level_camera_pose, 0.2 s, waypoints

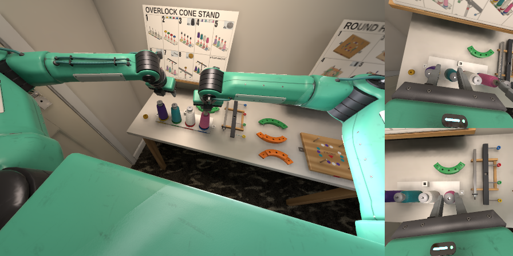R 65 419 422, 5 89 46, 100 0 -10, 28. L -110 398 489, 14 87 47, 96 -1 -27, 42. Base. Camera 586, 0 81 58, 100 0 0
R516605356505589546600500490028 L473599372514587547596499473042 B500500500

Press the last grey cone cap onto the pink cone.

R516606356505589546600500490000 L472599372514587547596499473042
